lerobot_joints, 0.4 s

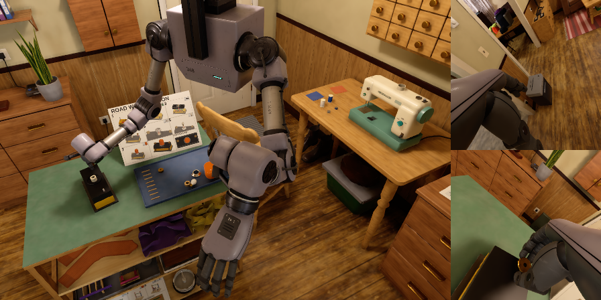R joints 6 18 73 -16 -95 112, 371 -521 96, 0 0 -100, -44 -90 0, 23, tips 15 27 124, 22 65 125, 5 65 125, -12 43 56, -28 40 51. L joints 41 28 99 29 -102 4, 593 425 470, 0 0 -100, -100 0 0, 96, tips 15 12 123, 26 -105 124, 5 -106 125, -16 -106 122, -40 -102 103. Torso joints 735. Base. Camera 840 642 1050, -61 -46 -65, -57 82 -5
{"right_j1.pos": 6.2, "right_j2.pos": 18.4, "right_j3.pos": 73.5, "right_j4.pos": -15.7, "right_j5.pos": -94.9, "right_j6.pos": 112.5, "right_grip.pos": 24, "right_thumb_x.pos": 15.4, "right_thumb_y.pos": 27.2, "right_thumb_z.pos": 124.2, "right_index_x.pos": 22.1, "right_index_y.pos": 65.4, "right_index_z.pos": 125.4, "right_middle_x.pos": 5.0, "right_middle_y.pos": 64.7, "right_middle_z.pos": 125.1, "right_ring_x.pos": -11.8, "right_ring_y.pos": 42.9, "right_ring_z.pos": 55.5, "right_little_x.pos": -27.7, "right_little_y.pos": 40.0, "right_little_z.pos": 50.9, "left_j1.pos": 40.7, "left_j2.pos": 28.4, "left_j3.pos": 99.3, "left_j4.pos": 29.0, "left_j5.pos": -101.8, "left_j6.pos": 4.5, "left_grip.pos": 100, "left_thumb_x.pos": 15.0, "left_thumb_y.pos": 12.0, "left_thumb_z.pos": 123.1, "left_index_x.pos": 25.9, "left_index_y.pos": -105.4, "left_index_z.pos": 124.4, "left_middle_x.pos": 5.0, "left_middle_y.pos": -106.2, "left_middle_z.pos": 125.3, "left_ring_x.pos": -16.1, "left_ring_y.pos": -106.3, "left_ring_z.pos": 121.7, "left_little_x.pos": -39.7, "left_little_y.pos": -102.0, "left_little_z.pos": 103.2, "t1.pos": 734.7, "forward.pos": 0.0, "left.pos": 0.0, "turn_left.pos": 0.0}

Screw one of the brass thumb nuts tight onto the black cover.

{"right_j1.pos": -10.9, "right_j2.pos": 24.8, "right_j3.pos": 89.1, "right_j4.pos": -11.9, "right_j5.pos": -66.4, "right_j6.pos": 77.3, "right_grip.pos": 41, "right_thumb_x.pos": 15.4, "right_thumb_y.pos": 18.6, "right_thumb_z.pos": 123.9, "right_index_x.pos": 23.2, "right_index_y.pos": 73.2, "right_index_z.pos": 125.4, "right_middle_x.pos": 5.0, "right_middle_y.pos": 73.5, "right_middle_z.pos": 125.1, "right_ring_x.pos": -11.7, "right_ring_y.pos": 39.7, "right_ring_z.pos": 62.9, "right_little_x.pos": -27.7, "right_little_y.pos": 39.0, "right_little_z.pos": 54.9, "left_j1.pos": 40.6, "left_j2.pos": 28.4, "left_j3.pos": 99.3, "left_j4.pos": 29.0, "left_j5.pos": -101.8, "left_j6.pos": 4.5, "left_grip.pos": 100, "left_thumb_x.pos": 15.0, "left_thumb_y.pos": 12.0, "left_thumb_z.pos": 123.1, "left_index_x.pos": 25.9, "left_index_y.pos": -105.4, "left_index_z.pos": 124.4, "left_middle_x.pos": 5.0, "left_middle_y.pos": -106.2, "left_middle_z.pos": 125.3, "left_ring_x.pos": -16.1, "left_ring_y.pos": -106.3, "left_ring_z.pos": 121.7, "left_little_x.pos": -39.7, "left_little_y.pos": -102.0, "left_little_z.pos": 103.2, "t1.pos": 734.7, "forward.pos": 0.0, "left.pos": -0.1, "turn_left.pos": 0.0}
